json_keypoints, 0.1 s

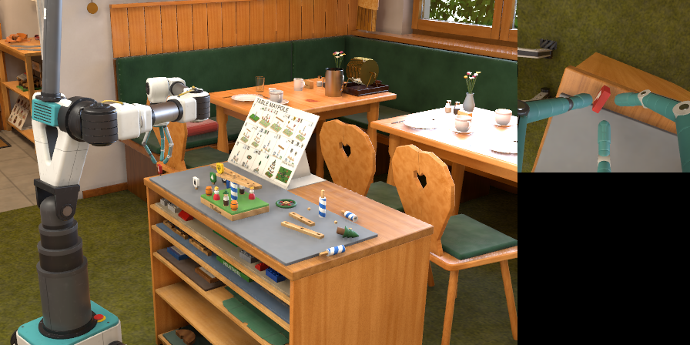R 555 160 825, 0 0 -100, 94 -35 0, 31, tips 0 -22 200, 19 11 200, -19 11 199. Base. Camera -987 -1862 1628, 68 66 -32, 69 -72 0
{"arm": {"points": [554.9, 160.0, 945.2, 531.0, 169.3, 825.2, 578.6, 151.5, 825.1], "thumb": [0.0, -22.0, 199.7], "index": [18.6, 10.8, 199.6], "middle": [-18.6, 11.3, 199.2]}, "base": [0.0, 0.0, 0.000]}

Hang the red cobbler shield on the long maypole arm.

{"arm": {"points": [555.3, 159.8, 940.2, 531.3, 169.4, 820.3, 578.8, 151.3, 820.1], "thumb": [0.0, -22.4, 199.7], "index": [18.8, 10.8, 199.6], "middle": [-18.7, 11.3, 199.1]}, "base": [-0.1, 0.2, 0.000]}
